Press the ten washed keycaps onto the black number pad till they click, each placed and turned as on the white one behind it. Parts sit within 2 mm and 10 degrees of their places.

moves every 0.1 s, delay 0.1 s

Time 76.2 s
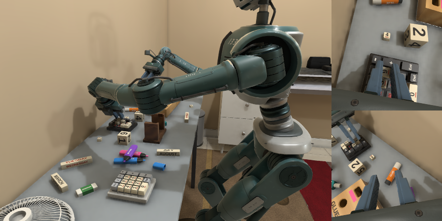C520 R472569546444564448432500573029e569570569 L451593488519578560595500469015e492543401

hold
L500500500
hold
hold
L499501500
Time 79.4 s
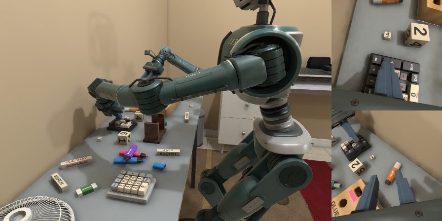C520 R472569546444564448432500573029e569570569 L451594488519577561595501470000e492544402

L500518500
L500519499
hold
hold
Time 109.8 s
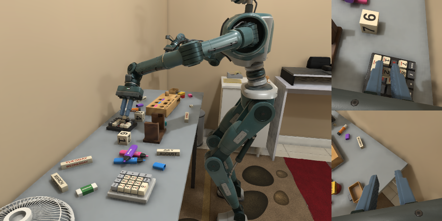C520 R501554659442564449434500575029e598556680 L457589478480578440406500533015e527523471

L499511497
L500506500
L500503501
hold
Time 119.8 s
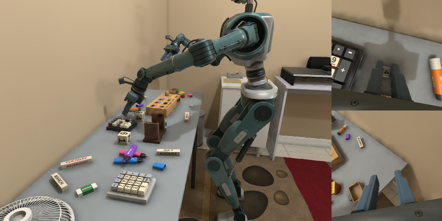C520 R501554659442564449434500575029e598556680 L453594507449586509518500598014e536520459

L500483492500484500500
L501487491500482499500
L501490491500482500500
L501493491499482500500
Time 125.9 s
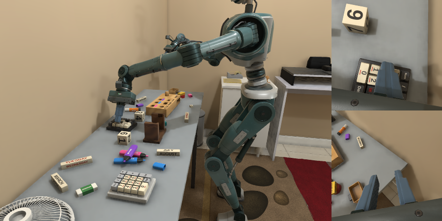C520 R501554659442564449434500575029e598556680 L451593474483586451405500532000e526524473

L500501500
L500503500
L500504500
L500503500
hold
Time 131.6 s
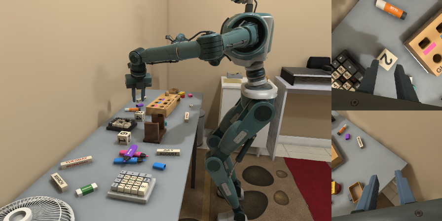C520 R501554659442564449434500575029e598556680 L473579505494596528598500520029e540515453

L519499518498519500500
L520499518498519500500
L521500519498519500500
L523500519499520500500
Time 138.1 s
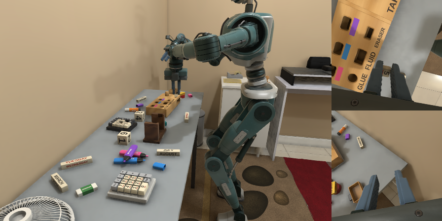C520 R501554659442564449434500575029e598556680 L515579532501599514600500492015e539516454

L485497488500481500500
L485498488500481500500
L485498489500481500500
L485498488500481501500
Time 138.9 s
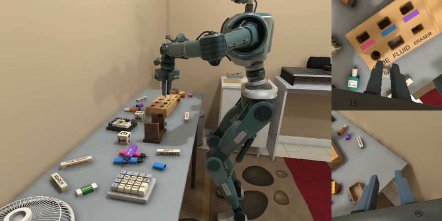C520 R501554659442564449434500575029e598556680 L501577522493599512587500549015e543515451

L485498488500481500500e500495500
L485499488500481500500
L485499488500481500500
L485499488499481500500
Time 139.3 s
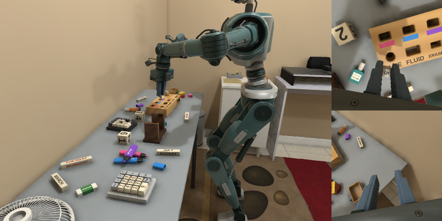C520 R501554659442564449434500575029e598555680 L495577516490599510569499573015e544514450

L485499489499481500500
L485500489500481501500
L485500488500481501500
L485499488500481500500
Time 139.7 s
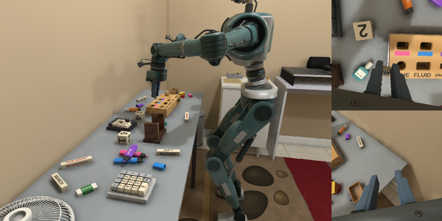C520 R501554659442564449434500575029e598555680 L488577511487599506544500590015e543514451

L485499489500481500500
L486500489499481500500
L486501489499481500500
L486501489500481500500
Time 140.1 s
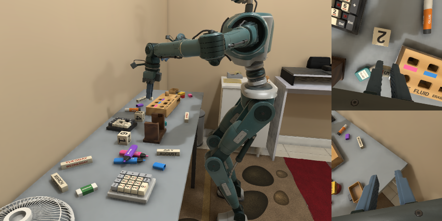C520 R501554659442564449434500575029e598555680 L481576506486599502516500599015e542514452

L486500488500480500500
L486500488500480500500
L485500489499481501500
L486500490499481501500
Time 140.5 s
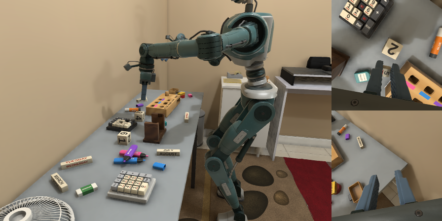C520 R501554659442564449434500575029e598555680 L475577501486599498485500599015e540515454

L486500489500481500500
L486501489500481500500e493498506
L487502490500481500500e493496506
L486500490500481501500e494500506
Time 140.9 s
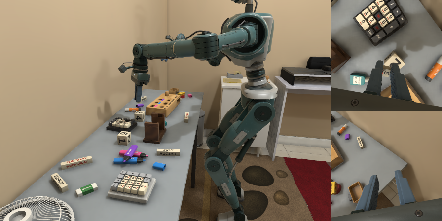C520 R501555659443564449434500575029e598556680 L469577496487599494456500590015e537514457

L487501489500481500500e492502508
L487502489499481500500
L487501490499481500500
L487501490500481501500
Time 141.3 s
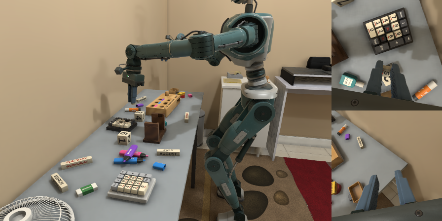C520 R501554659442564449434500575029e598556680 L463577492490599490432500573015e534515460

L488502490500481501500
L488503491500481500500
L489503492500482500500
L491504492499484500500
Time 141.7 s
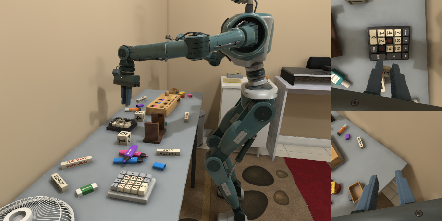C520 R501554659442564449434500575029e598556680 L457578488493599488414499550015e530516465

L493504494499487500500
L494503495500489500500
L496502497500493500500
L498501498500496500500
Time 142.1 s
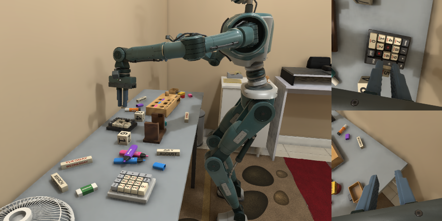C520 R501554659442564449434500575029e598556680 L455580485495599487406500535015e528517468

L499501499
hold
hold
hold
L497506492500499500500
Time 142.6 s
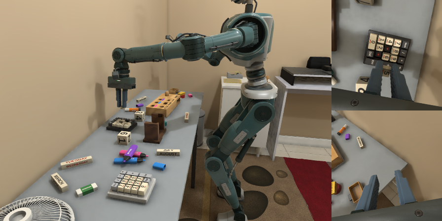C520 R501554659442564449434500575029e598556680 L455580485495599487406500534015e528517468

L494514484
L494521484
L496523487
L498521493
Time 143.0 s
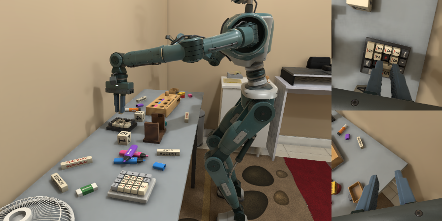C520 R501554659442564449434500575029e598556680 L452587479496599487405500533015e527521470

L499517497
L500512499
L500507500
L500503500
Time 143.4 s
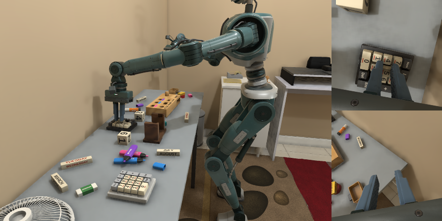C520 R501554659442564449434500575029e598556680 L452594478495599487406500533015e527523472

hold
L500500500
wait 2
L500501500
L501502500
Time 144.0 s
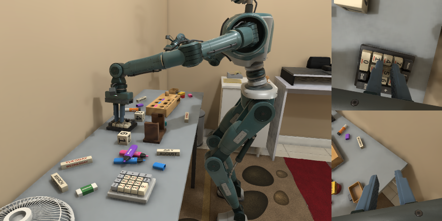C520 R501554659442564449434500575029e598556680 L452594478495599487406500533015e527523472

L501502500
L500501500500500500510
L500501500500500500508
hold
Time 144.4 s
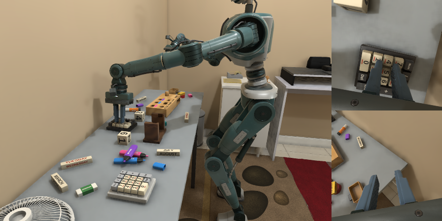C520 R501554659442564449434500575029e598556680 L452595478495599487406500533023e527524472

L500500500
L500499500
L500498500
L500496500
L500496500
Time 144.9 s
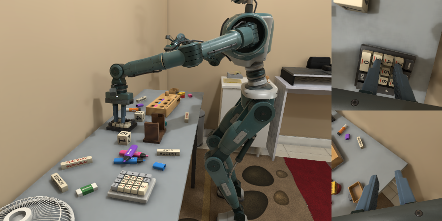C520 R501554659442564449434500575029e598556680 L452595478495599487406500533023e527523472

hold
L500499500
hold
hold
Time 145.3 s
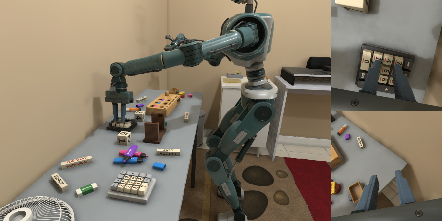C520 R501554659442564449434500575029e598556680 L452594478495599487406500533023e527523471

hold
L500501500500500500477
hold
hold
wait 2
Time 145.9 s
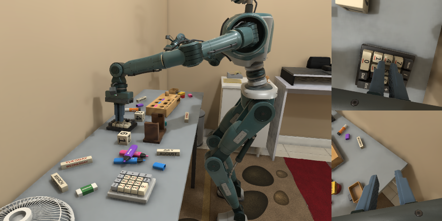C520 R501554659442564449434500575029e598556680 L452594478495599487406500533000e527523471

hold
hold
L500502500
L500505500
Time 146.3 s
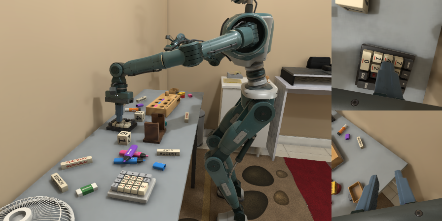C520 R501554659442564449434500575029e598556680 L452594478495599487406500533000e527523472

L500510500
L500513500
L501518500
L501520500
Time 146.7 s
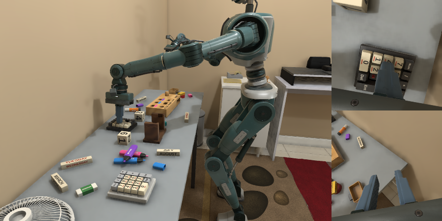C520 R502554659442564449434500575029e598556680 L452595478494599487405499532000e527524472

hold
hold
L500509500
L500498500
L501487501
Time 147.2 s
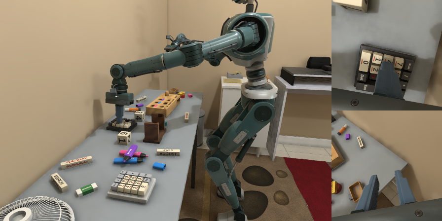C520 R501555659442564449434500575029e598556680 L452595478495599487406500533000e527524472

L501475502500500501529
L504465506500503500500
L507461510500507500500
L510463515500512500500
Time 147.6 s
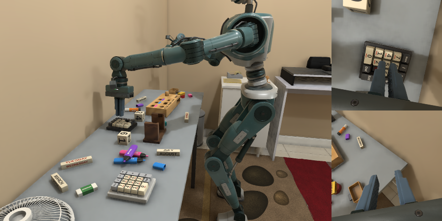C520 R501554659442564449434500575029e598556680 L454583480495599487407500536016e529518467

L513468519500517500500
L515475522500519499500
L515480523500518499500
L516484523500518500500
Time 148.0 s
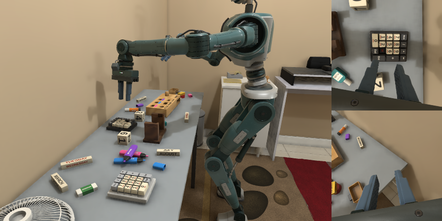C520 R501554659442564449434500575029e598556680 L460570489492599488419500558029e532513462

L516486523501518500500e504492494
L516489523501518499500
L517491524500519499500
L517492525500518500500
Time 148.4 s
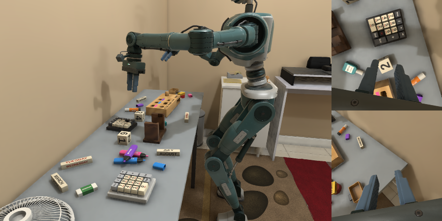C520 R501554659442564449434500575029e598556680 L467564499489599491439500579029e534511459

L517493525501518500500
L517495525501518499500
L517495525500518499500
L517496525500519500500
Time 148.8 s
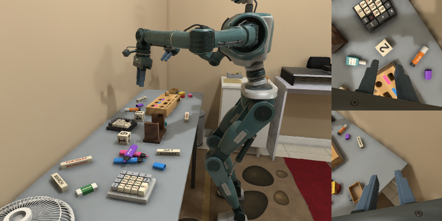C520 R501554659443564449434500575029e598556680 L475561510487599495463500593029e534510459

L517497525500519500500
L517498525500518500500
L517498526501518499500
L517499526501518499500
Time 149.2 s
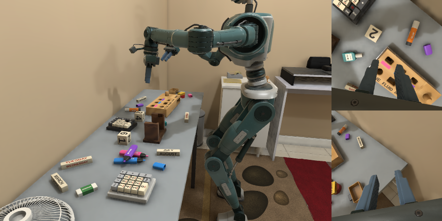C520 R501554659443564449434500575029e598556680 L483560522486599499491500600029e533510461

L518500525500518500500
L518500525500518500500e494497507
L517501525500518500500
L517501525500519500500
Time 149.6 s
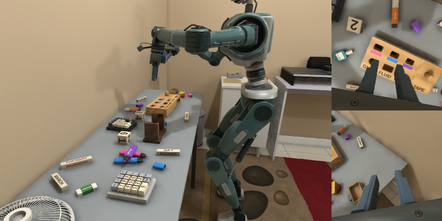C520 R501554659442564449434500575029e598556680 L491560533486599503519500598029e530510464

L517503525501519499500
L517503525501518499500
L517503525500518500500
L517504525500518500500
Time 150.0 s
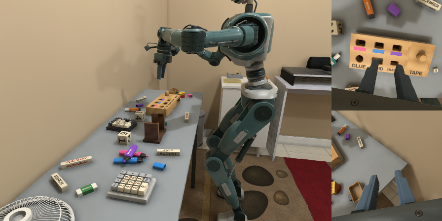C520 R501554659442564449434500575029e598556680 L498561544488599507547500588029e526511470

L517505524500518500500
L517505524500518500500
L517506524501518500500
L516507524501518500500
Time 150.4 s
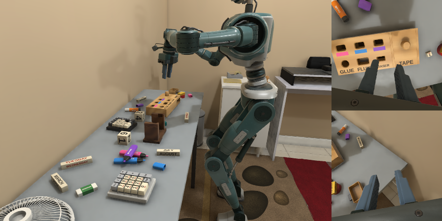C520 R501554659442564449434500575029e598556680 L506563555490599509570500572029e523513477

L515508523500519500500
L516509523500519500500e492501518
L516510523500518499500
L515511522500518499500
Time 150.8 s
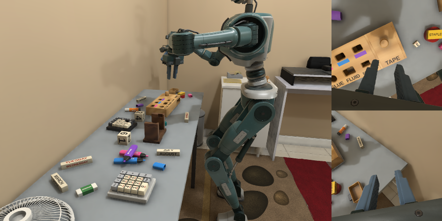C520 R501554659443564449434500575029e598556680 L513567565493599512587500549029e519514485

L515513521501518500500
L515516521501518500500
L514518521500518500500
L513519519500517500500
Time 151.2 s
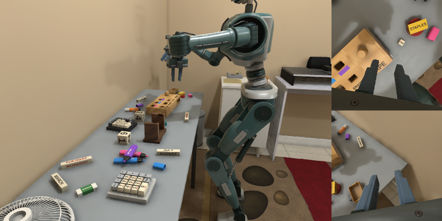C520 R501554659442564449434500575029e598556680 L520573575497599513597500522029e517518494

L512521516501515500500
L509521513501513500500
L507519510500510500500
L504514506500506500500
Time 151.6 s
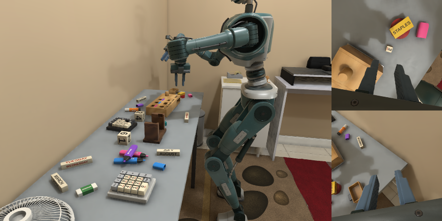C520 R501554659442564449434500575029e598556680 L525583582500599514600500500029e517523501

L503510503500504500500
L501505501
L500501501
hold
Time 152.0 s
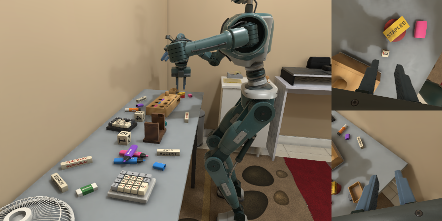C520 R501554659442564449434500575029e598556680 L526586583501599513600500495029e517524502

hold
L499509506500499500500
L499519511500498500500
L500525511500498500500
L500526507501498500500
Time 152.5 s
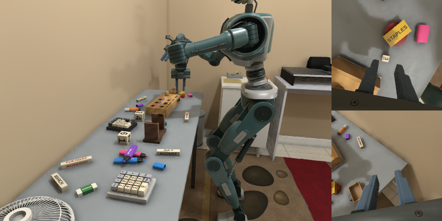C520 R501554659443564449434500575029e598556680 L525592586500599513600500497029e517528506

L500523503
L500518501
L500512501
L500506501
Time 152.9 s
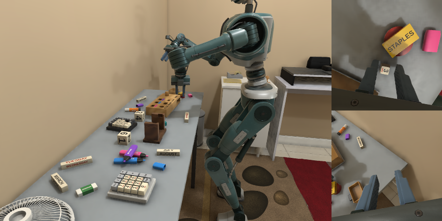C520 R501554659442564449434500575029e598556680 L525601588500599514600500498029e519533507

L500503500
hold
hold
hold
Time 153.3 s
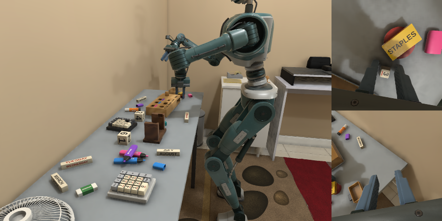C520 R501554659442564449434500575029e598556680 L525602588500599514600500498029e519533507

L500499499
L499499499500500500496
L499499499
hold
hold
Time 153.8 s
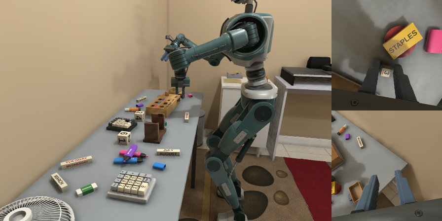C520 R501554659442564449434500575029e598556680 L525602587500599514600500498025e519533506

L500500500500500500485
hold
hold
hold
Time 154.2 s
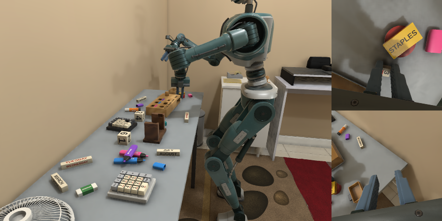C520 R501554659442564449434500575029e598556680 L525602587500599514600500498015e519533506

hold
L500500500500500500495
L500500500500500500504
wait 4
L500491500
L500480500
L500469500
L500462500
L500459500
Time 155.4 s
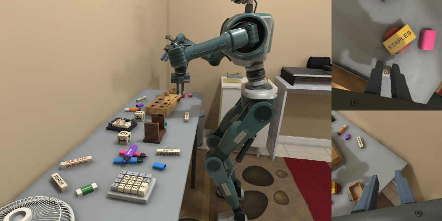C520 R501554659442564449434500575029e598556680 L525592588500599515600500498015e517527505

L499459500e495476500
L499459500
L500460500
L500468500
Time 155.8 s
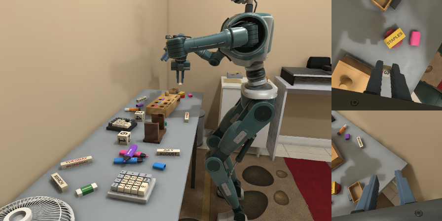C520 R501554659442564449434500575029e598556680 L525573588500599515600500498015e515517505

L500477500
L500488500
hold
hold
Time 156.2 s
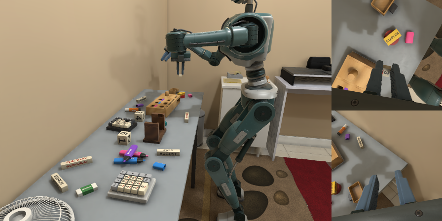C520 R501554659442564449434500575029e598556680 L525564587500599514600500498015e515514505

hold
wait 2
R500505500e500505500 L500505500e500504501
R500513500e500513500 L500513500e500512501
R500521500e501520500 L500520500e500519501
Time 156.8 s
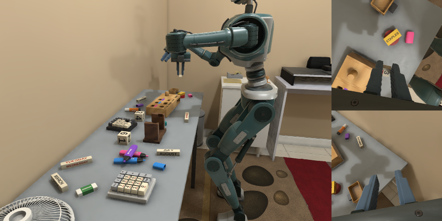C520 R501557659442564449434500575029e598558680 L525567587500599514600500498015e515516505

R500525500e501522500 L500524500e500522501
R500525500e501523499 L500526500e500523501
R500522500e500521499 L500522500e500522501
R500517500e499519500 L500517500e500519501
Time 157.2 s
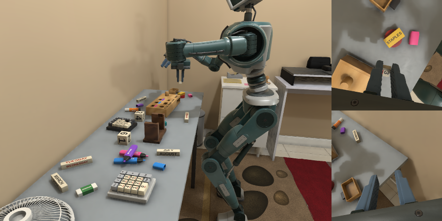C520 R501568659443564449434500575029e598568679 L525578587500599514600500498015e515526505

R500510500e498515502 L500510500e500513501
hold
hold
hold
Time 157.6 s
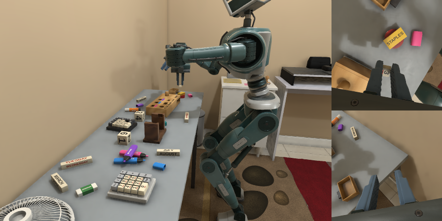C520 R501570659442564449434500575029e598572680 L525580588500599514600500498015e515530505

hold
hold
L497496496499498500500
L494492491499495500500
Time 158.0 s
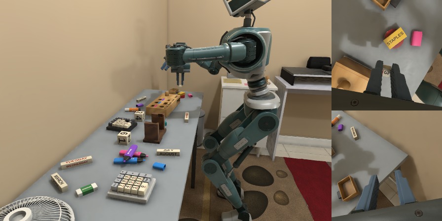C520 R501571659442564449434500575029e598572680 L525580587500599514600500500015e515529505

L491492487500490500500
L490495484500486500500
L488497481500483500500
L487498478500482500500
